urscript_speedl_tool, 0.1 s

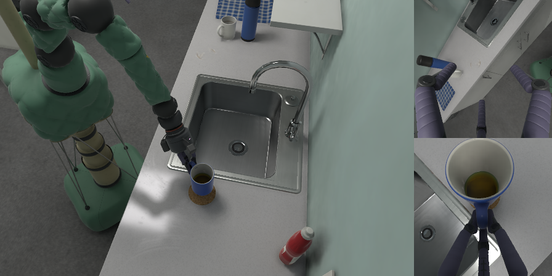R -45 914 523, 34 82 -46, -46 -28 -84, 16. L -279 672 1220, 66 68 -33, -59 18 -79, 102. Camera 1162, 1 81 58, 100 -1 0

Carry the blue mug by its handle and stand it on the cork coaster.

speedl(in_tool([-0.003, -0.001, 0.004, 0.00, 0.00, 0.00]), a=5) # right
rq_move(255) # right
speedl(in_tool([0.000, 0.000, 0.000, 0.00, 0.00, 0.00]), a=5) # left
rq_move(0) # left
